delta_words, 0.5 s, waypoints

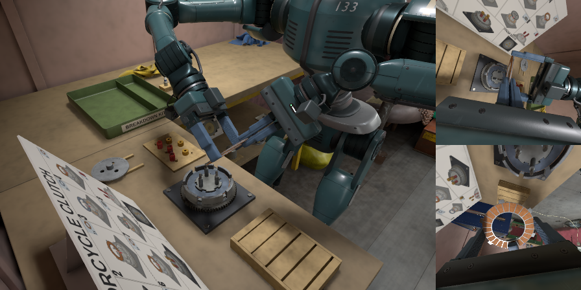R 14 329 445, 51 65 -57, 45 37 82, 99. L 52 301 436, -74 66 9, -51 -65 57, 2. Base. Camera 515, -1 58 81, 100 1 0

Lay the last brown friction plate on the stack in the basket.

R right 0 tipaway 0 close 5 L right 2 up 2 tipaway 0 open 18 B500500500
